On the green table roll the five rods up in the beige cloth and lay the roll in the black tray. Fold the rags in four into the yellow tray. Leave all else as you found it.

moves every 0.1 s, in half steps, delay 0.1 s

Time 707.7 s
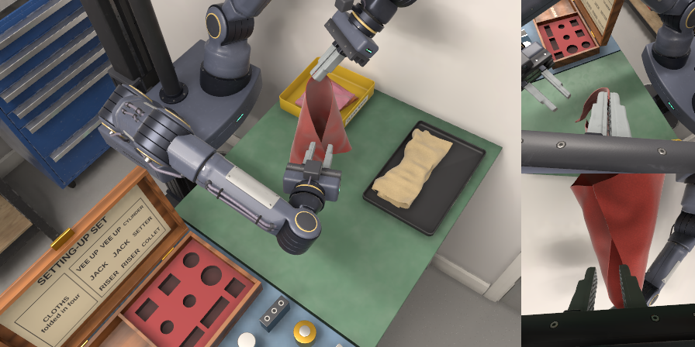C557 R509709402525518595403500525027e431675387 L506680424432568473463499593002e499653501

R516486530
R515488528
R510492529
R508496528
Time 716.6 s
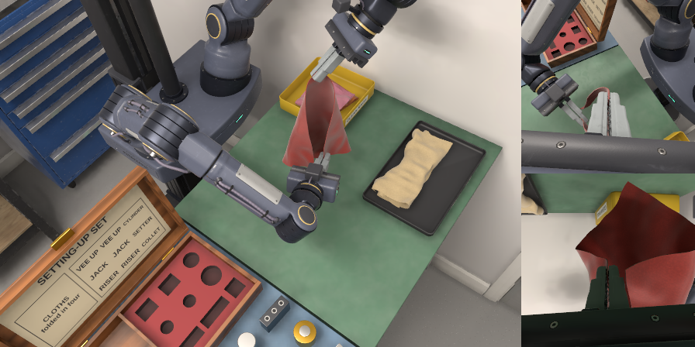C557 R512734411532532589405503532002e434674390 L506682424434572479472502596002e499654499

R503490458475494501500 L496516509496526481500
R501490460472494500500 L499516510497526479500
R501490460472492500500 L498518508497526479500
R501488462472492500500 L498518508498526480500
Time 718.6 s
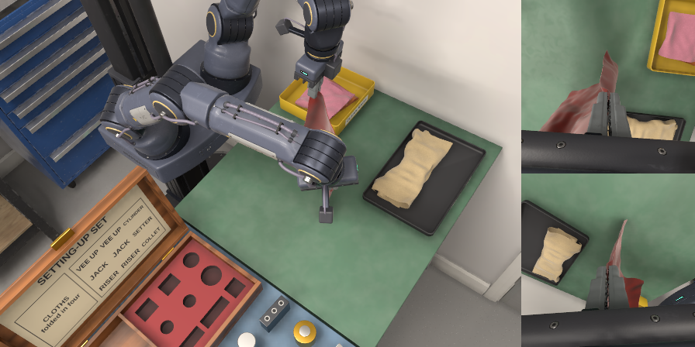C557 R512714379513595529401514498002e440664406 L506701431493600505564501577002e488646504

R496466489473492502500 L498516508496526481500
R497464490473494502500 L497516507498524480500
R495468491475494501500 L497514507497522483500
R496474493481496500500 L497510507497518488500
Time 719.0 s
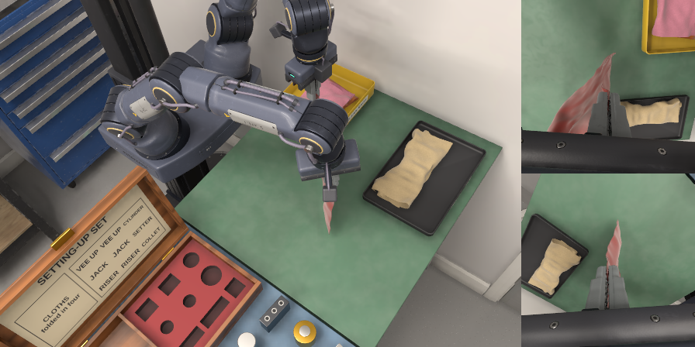C557 R512708377510599514401512492002e440662410 L506704432505600503574494567002e486644507

R496482498488496500500 L499506505498512492500
R497492499494498501500 L499502503500504496500e491496501
hold
hold
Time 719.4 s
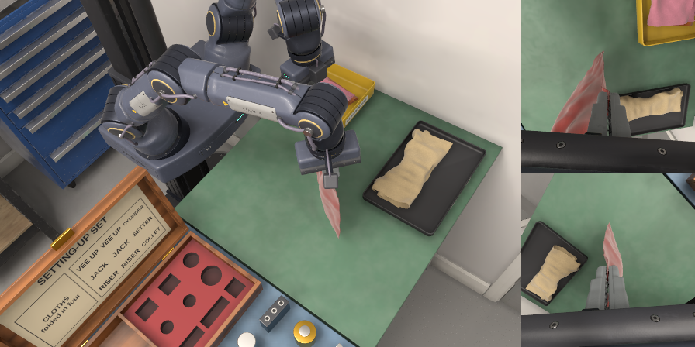C557 R512705376510599506401510489002e440660413 L506706433510599502578491561002e484643509

hold
hold
hold
hold
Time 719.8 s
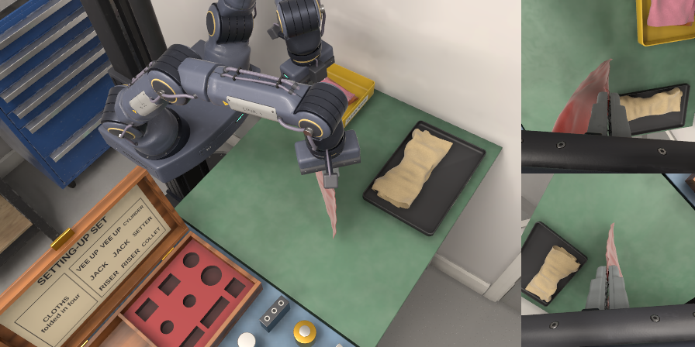C557 R512705376510599506401510489002e440660413 L506706433510599502578491562002e484643509

hold
hold
hold
hold
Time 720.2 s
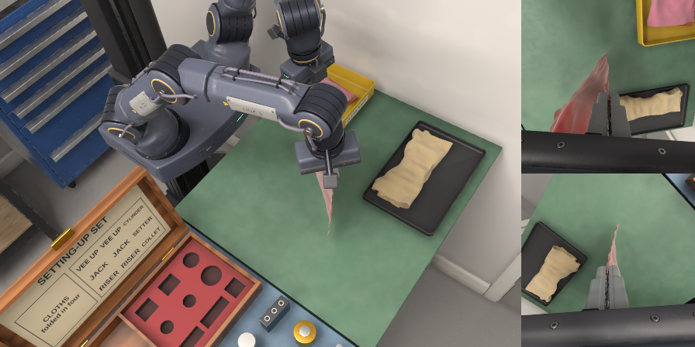C557 R512705376510599506401510489002e440660413 L506706433510599502578491562002e484643509

hold
hold
hold
hold
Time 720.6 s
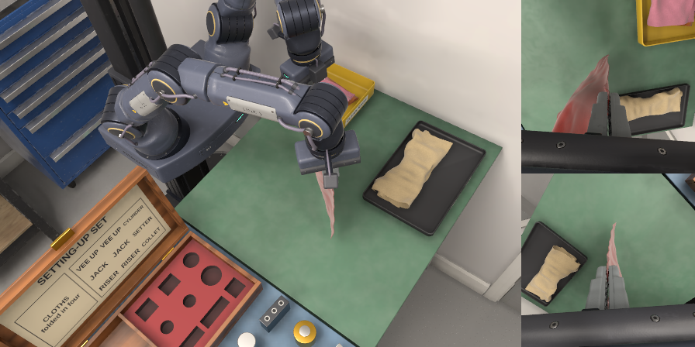C557 R512705376510599506401510489002e440660413 L506706433510599502578491562002e484643509

hold
hold
hold
hold
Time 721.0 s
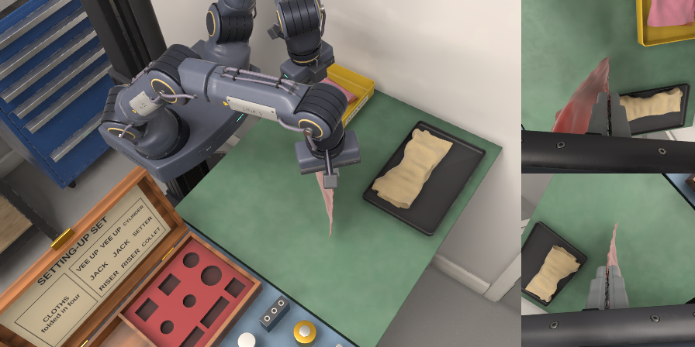C557 R512705376510599506401510489002e440660413 L506706433510599502578491562002e484643509

R503504501 L501504502
R508510498 L505510501
R510520497 L508520502
R507528496 L504526502
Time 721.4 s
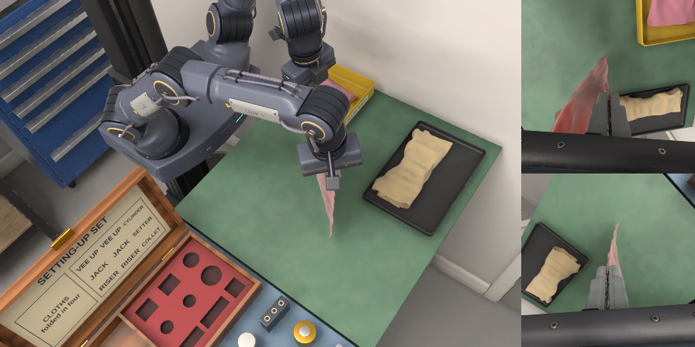C557 R513707376510599506401510489002e441661413 L506707433510599502578491562002e484643509

R495534496 L492534502
R482536497 L481534500
R467532496 L468534498498502501500
R461530498499500503500 L461530498
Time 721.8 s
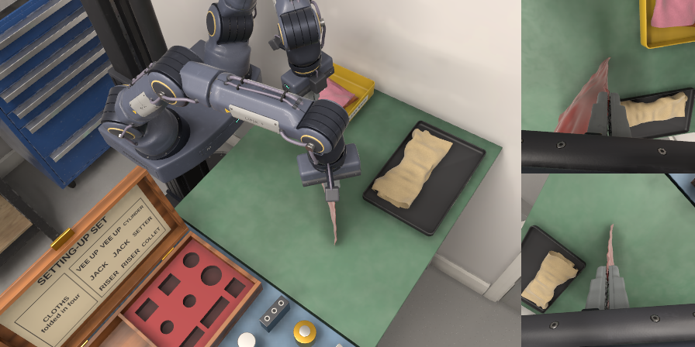C557 R511715374510599506401510489002e438659413 L504715433510599501578491561002e484643508

R457530495e479480508 L458530497499500503500
R458532497 L458532497
R460532496499500503500 L460534496499500503500
R461532498 L461532498499500503500
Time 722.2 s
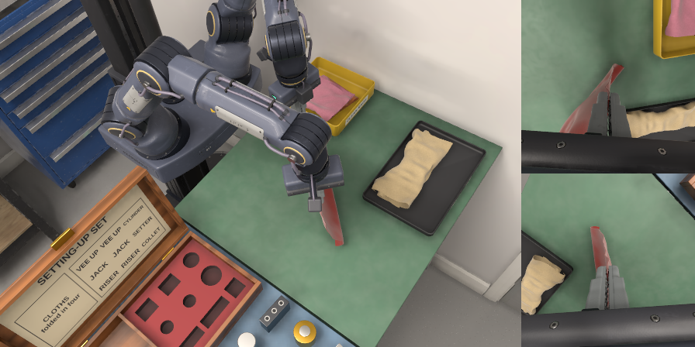C557 R503721374508599506401509489002e434655414 L497721432509600501579492561002e484643507

R461534498499500503500 L463532497499500503500
R461534498499500503500 L463534497499500503500
R461534498 L461536498
R463534497499500503500 L461536498499500503500
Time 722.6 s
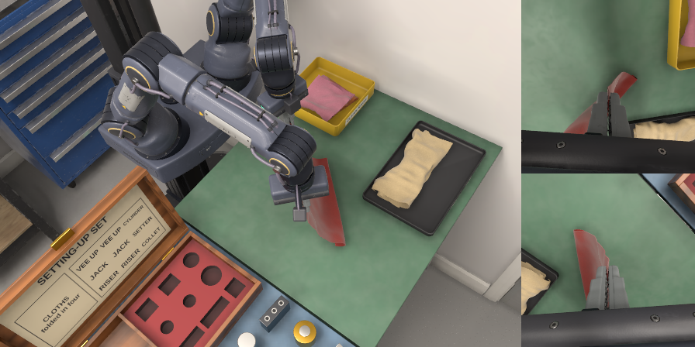C557 R495729373506600506401507489002e429652414 L489729431507600501579494562002e483643504

R463534497 L461536498499502503500
R463534497499500503500 L463536497499502503500
R461534498499500503500 L463536497499500503500
R461536498500498504500 L463534497499500503500
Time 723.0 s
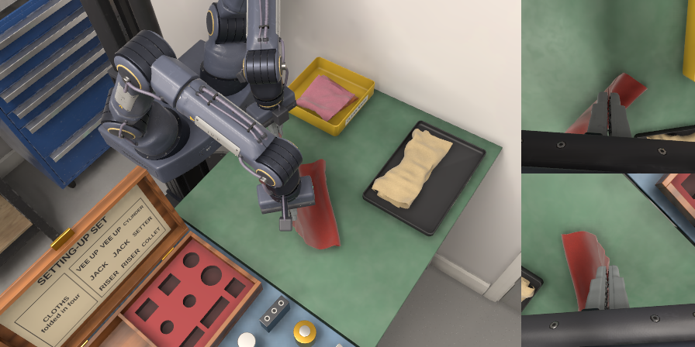C557 R489735372505600505401505489002e427651413 L482736430505600501579495561002e483644502

R463534497 L463534497500500504500
R463534497500500504500 L464534498500500504500
R464532498499500505500 L464534498499500505500
R467530499499500505500 L467530499
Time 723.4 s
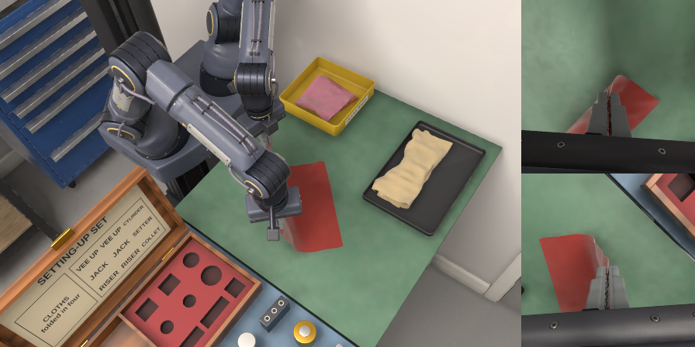C557 R481743371502600506401503488002e425650412 L475743429503600501579497561002e482645497

R476522498 L475522501498500504500
R481514500499500503500 L484514500499500503500
R489506502 L491508501
R497502502
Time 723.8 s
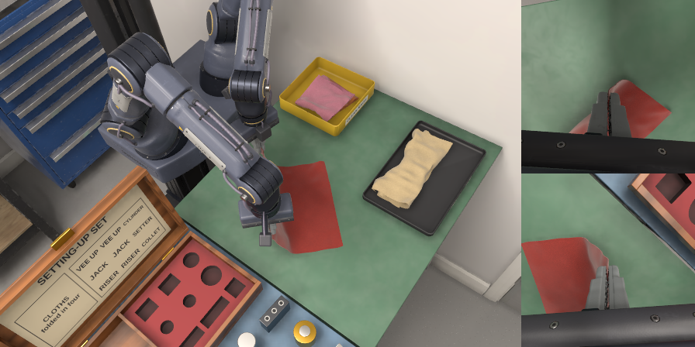C557 R477747370500600505401500488002e424650412 L470747429500600500579500561002e482646494

hold
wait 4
R511500503 L511500503
R526502505499500503500 L526502505499500503500
R549506508499500505500 L549506508499500505500
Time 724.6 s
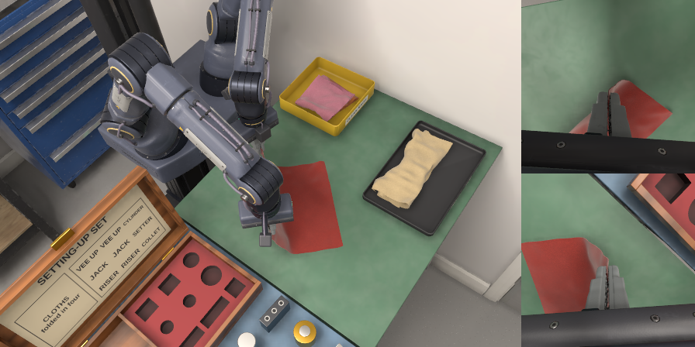C557 R478748370499600505401500488002e426651412 L471748429500600500579500561002e483647494

R568512508498500508500 L567512511498500508500
R579520511499500510500 L577520512499500510500
R582528511497500511500 L582528511498500513500
R579536511498500513500 L577536512498500513500e549528503
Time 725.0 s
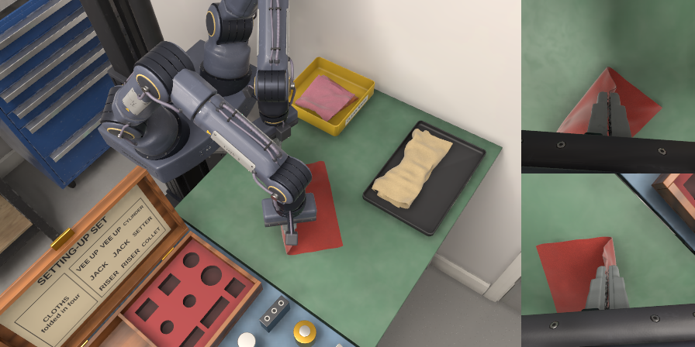C557 R490750372494600504401495488002e436658412 L483750431495600500579504561002e490649497

R574544511498500515500 L574544511498500515500e551534500
R566550509499500517500 L565550510496500516500
R556552508497500518500 L557552510497500518500
R539542507497500514500 L541542506497500514500
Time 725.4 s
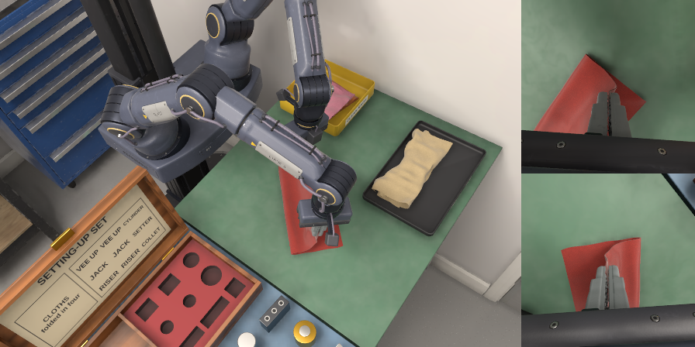C557 R505759373483599503402484489002e452675412 L498759432484599499578514561002e500656497

R524528504498500508500 L525526503499500510500
R509512504 L509512504
R501504502 L501504502
hold
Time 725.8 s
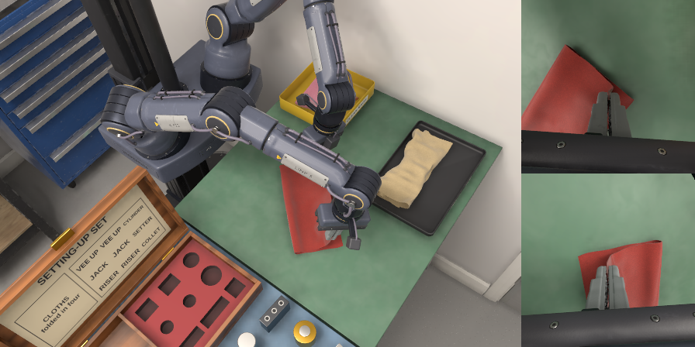C557 R512766374476597502404476489002e460689411 L505766433476597498577520561002e507662497

hold
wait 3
R497498499 L497498499
hold
hold
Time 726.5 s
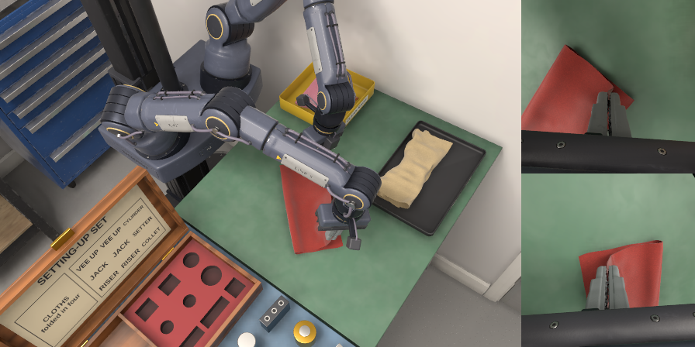C557 R512766374476597502403476489002e460689411 L505766433476597498577520561002e507662497

hold
R501502502499500503500 L501502502498500501500
R504508502 L503506501499500503500
R505514501500500504500 L505514501499500505500
R508518502499500505500 L508518502499500505500e524526502
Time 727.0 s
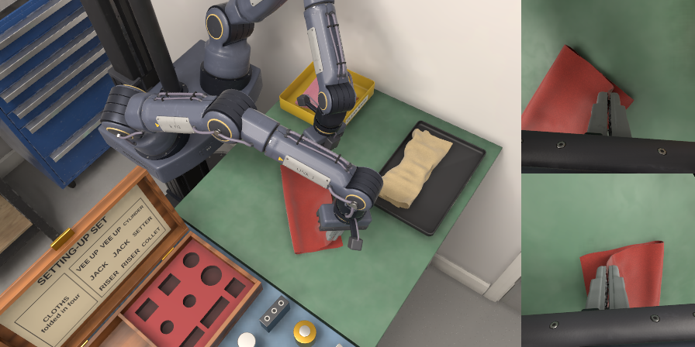C557 R513767374475597502404475489002e461693411 L505767433475597497576521561002e508663497

R511522503500500507500 L511522503500500507500e531530505
R511522503500500507500 L511520503500500507500e530532503
R508516502499500505500 L508516502499500505500e524526504
R502510503 L504510502e518520506
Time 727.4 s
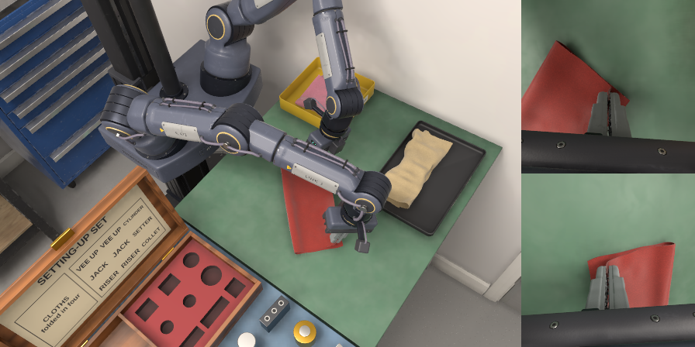C557 R515770374470596502405471489002e463703410 L508771433471596497575525561002e513668497

hold
R496500500
R496500500
hold
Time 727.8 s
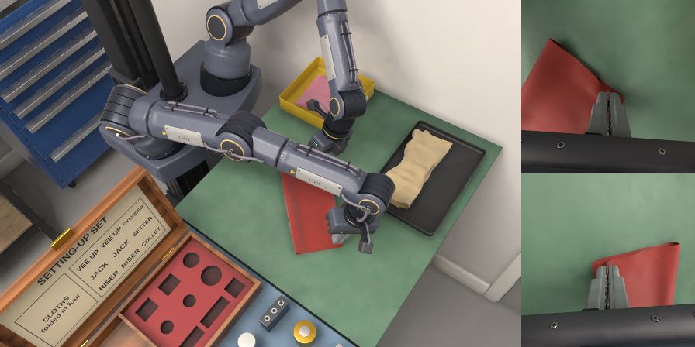C557 R516772374469595501405470489002e464707410 L508772434470595497575526561002e515670498

L498500501
hold
R495498503
L498500501
R495498503
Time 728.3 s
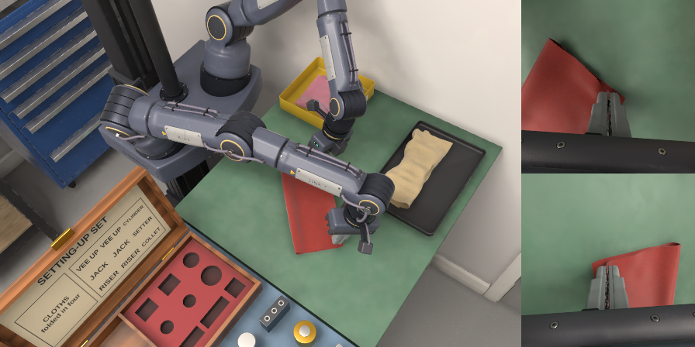C557 R516772374469595501405470489002e464707410 L508772434470595497575526561002e515670498

hold
hold
hold
R494498501500500500510 L498498501500500500510
R494498501500500500506 L498498501500500500506
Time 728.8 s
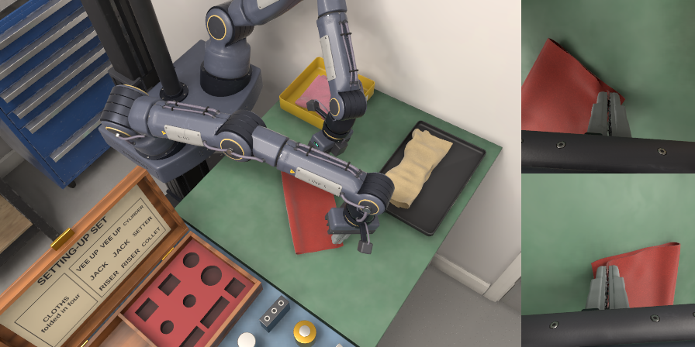C557 R516772375469595501405470489002e464706410 L508772434470595497575526561002e515670498

R497498502
hold
hold
hold
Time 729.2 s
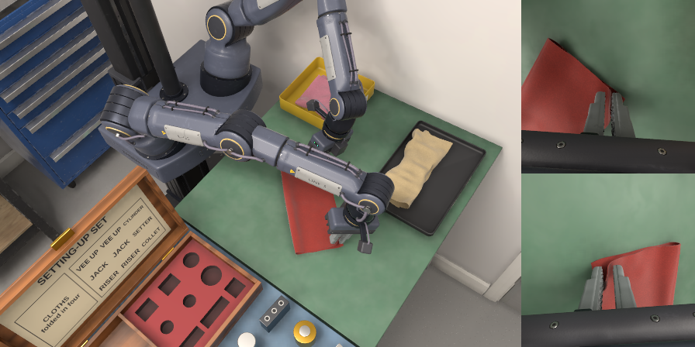C557 R516772375469595501405470489011e464706410 L508772434470595497575526561012e515670498

R496498500500500500506 L497500499500500500506
hold
L498498501
hold
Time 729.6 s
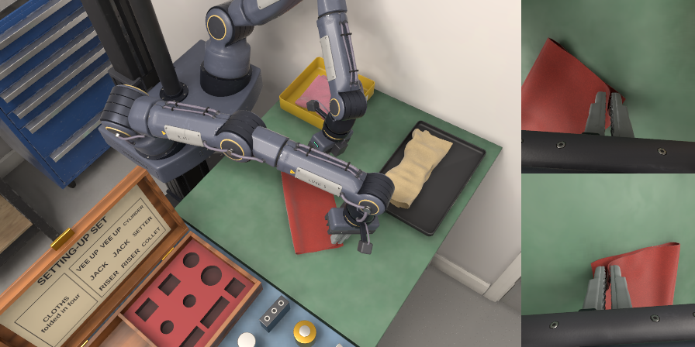C557 R515772374469595501405469489008e464706410 L508772434470595497575526561006e515670498

hold
hold
R497498502500500500504 L498500501500500500504
L498498501
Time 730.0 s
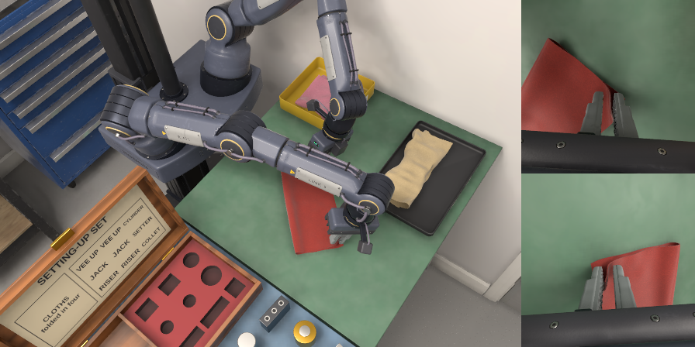C557 R515772374469595501405469489016e464707410 L508772434470595497575526561016e515670498

R499496503 L501494502
R501492502 L504490500
R502488503 L507488500
R502486503 L508486502
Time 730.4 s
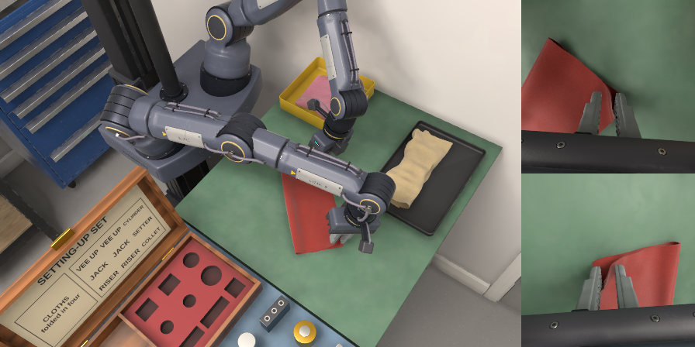C557 R516771375469595501405469489016e464709409 L509771434470595497575526561016e515670499

R502484503501500497500 L508484502
R502480503501500495500 L507478503500500496500
R501472502501500490500 L504474502501500490500
R497466502501500486500 L503468501502500485500
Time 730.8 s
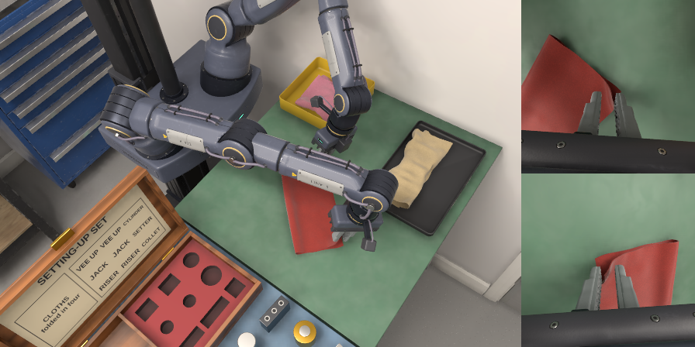C557 R518768375471596502405471489016e464711409 L511768434470595497575525561016e514669500

R490460499501500483500 L502464499503498482500
R480456491501502483500 L500462496503492482500
R473450479499504482505 L499460491503486482507
R464444468497506483500 L498460485504478484500
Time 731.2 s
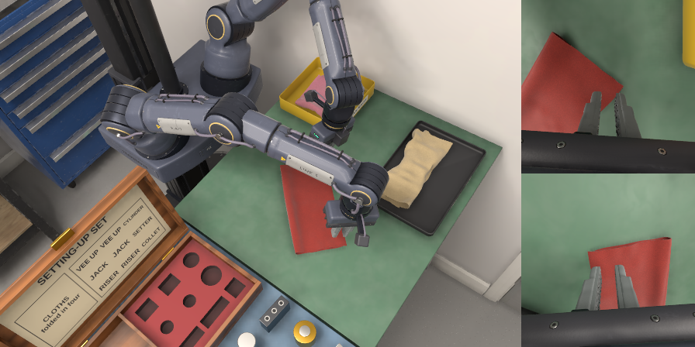C557 R516760373482598503402483490016e458685410 L512761433483599498575514564016e507661500

R457438460497506483500 L498460480505474485512
R453440456497506483500 L499462479505472485500
R450440453497508483510 L500460477505470485512
R451448457497508488500 L497464476503468486500
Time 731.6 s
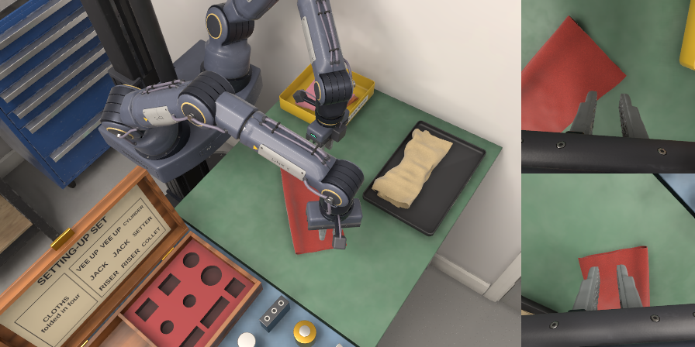C557 R507748365495600501400495494026e446670408 L512753429494600499563504577032e500656497

R454458458498508492500 L496472474502468492500
R454470458498508497500 L494478471501468495500
R455478460499508498500 L496484470501468497504
R455482460500508500500 L494486466502466499500
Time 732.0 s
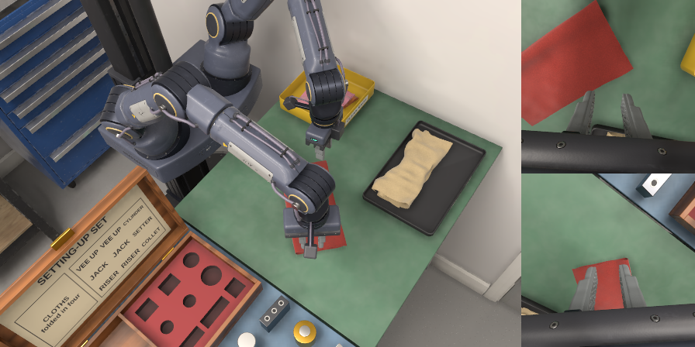C557 R498741356500600500400500500026e439664406 L511747423500600500544500590036e496655492

R455482460500508500500 L495486468500466500500
R456484461500508500500 L492486467500466500500
R456484461500510500500 L493486469500466500500
R456484461500510500500 L492486467500466500500
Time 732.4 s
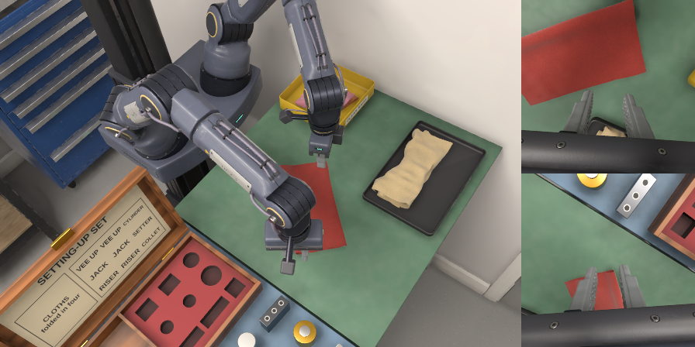C557 R489737348500600500400500506026e434662402 L510745416500600501521499598036e494657487

R457484460500508500500 L496488470500468500500
R457484463500508500500 L495486468499468498500
R460484465500508500504 L495488473499470498508
R468488475 L494490478498476501500
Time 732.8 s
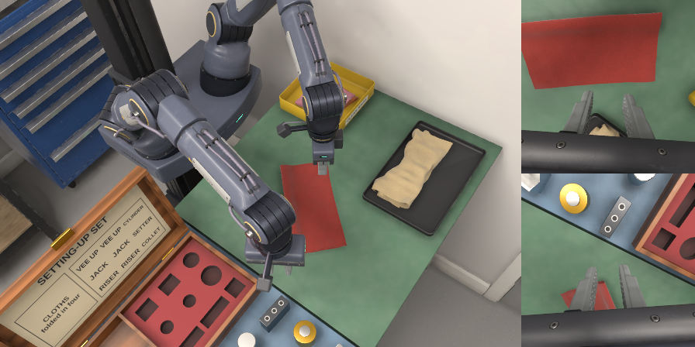C557 R481735340500600500401500511026e431662400 L509743411500600501501499600036e492658483

R478492483498504501500 L497494488498484501500
hold
R497496499
L499498503500500500500
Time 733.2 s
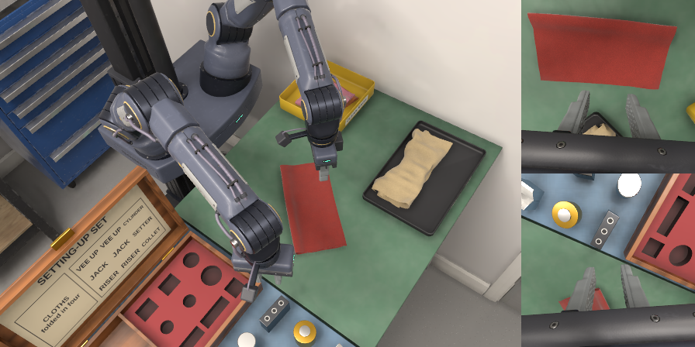C557 R477733336500600500401500515030e429662398 L509741407500600500488500599044e491659480

hold
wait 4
R500498504 L499498503
hold
hold
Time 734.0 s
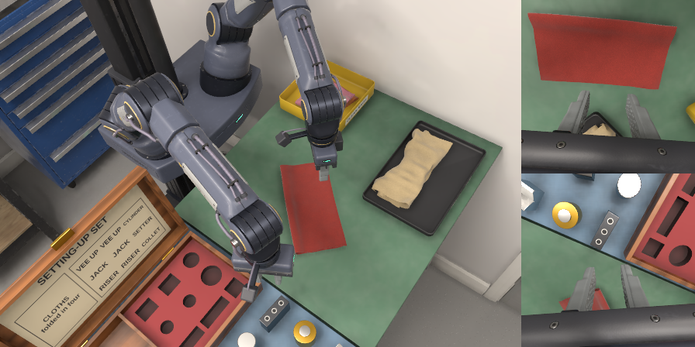C557 R477733336500600500401500515030e429662398 L509741407500600500488500599044e491659480

hold
R504500507500504500500 L511494510
R508504514500510500500 L525488518
R516512523500520500500 L545480531
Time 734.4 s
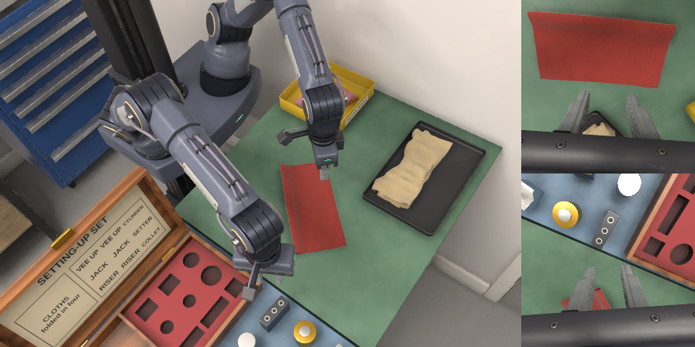C557 R478734337500600500402500518030e430662398 L511740408500600500488500599044e492659481

R520518530500528500504 L560474541
R526522536500532500500 L572470550
R527522537500534500500 L577468550
R527522537500534500500 L578468551
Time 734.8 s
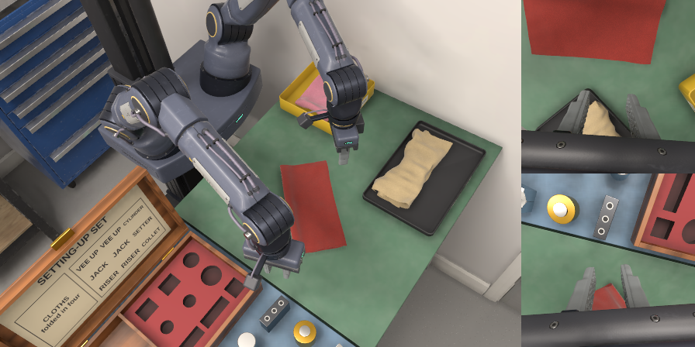C557 R482737342500600500406500535033e432662401 L523736416500600500488500599044e495658486

R527522537499534498500e527504526 L577468550
R527524537499534498500 L575468551
R527524537500534500504 L576466548
R526522536500534500500 L569466540
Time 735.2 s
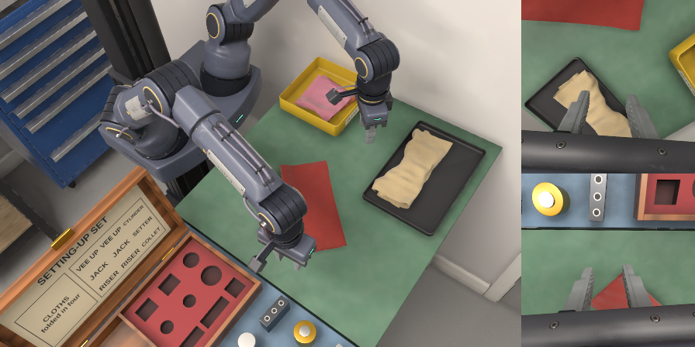C557 R488743350500600500418500557038e437662406 L539729426500600500488500599044e500658492

R526522536500534500500 L560470534
R524522537500534500500 L542478524
R527522537500534500500 L524486513
R527524537500534500500 L509494506
